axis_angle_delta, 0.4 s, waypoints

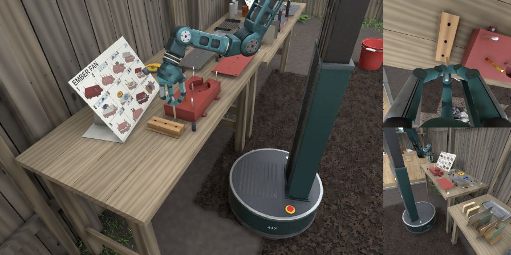R 462 293 962, 1 0 -100, -52 -85 -1, 3, tips 0 -9 152, 7 4 152, -10 6 152. Base. Camera 161 1105 1543, 22 -74 -64, -97 -23 -6

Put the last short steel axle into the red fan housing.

position: 2.1 -16.0 3.0; rotation: -0.01 -0.09 -1.00 15.9; gripper: 0.0; thumb: 0.0 0.7 -0.4; index: -0.9 -0.5 -0.5; middle: 0.9 -0.6 -0.6
